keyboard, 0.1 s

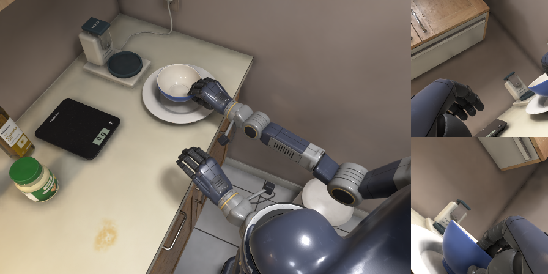R -5 777 654, -60 59 54, -50 -80 31, 4, tips 15 36 124, 21 56 125, 5 52 125, -13 56 121, -27 63 108. L 3 731 383, -55 57 61, 38 82 -43, 50, tips 15 -14 124, 21 -79 125, 3 -80 125, -13 -80 122, -28 -82 109. Camera 837, 4 84 54, 100 -5 0

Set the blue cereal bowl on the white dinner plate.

R> f1 x4
